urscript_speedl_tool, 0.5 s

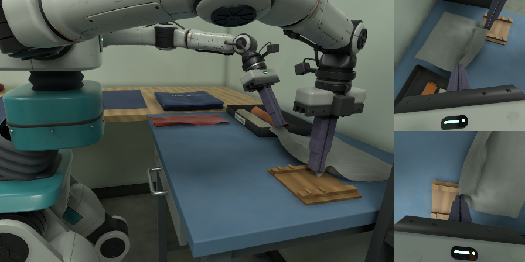R 267 236 513, 0 100 4, 97 -2 26, 2. L 248 205 730, 39 83 -41, -72 0 -69, 2. Base. Camera 1087, 1 31 95, 100 -3 0

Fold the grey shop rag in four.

speedl(in_tool([0.006, -0.019, -0.096, 0.02, 0.02, 0.01]), a=5) # right
rq_move(245) # right
speedl(in_tool([0.013, 0.035, -0.058, -0.06, -0.01, 0.09]), a=5) # left
rq_move(254) # left
set_base([0.000, 0.000, 0.000])
